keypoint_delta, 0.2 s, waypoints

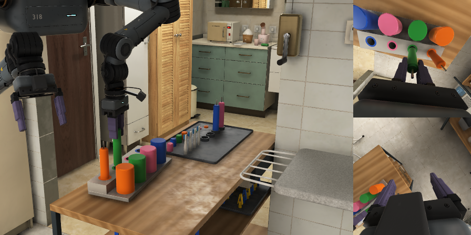R -338 325 1016, 25 89 -38, -80 -3 -60, 94. L -195 451 1302, 0 100 0, -36 0 -93, 27. Camera 619, 0 29 96, 100 -1 0

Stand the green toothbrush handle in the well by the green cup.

R500500500 L500510500511501525491501474
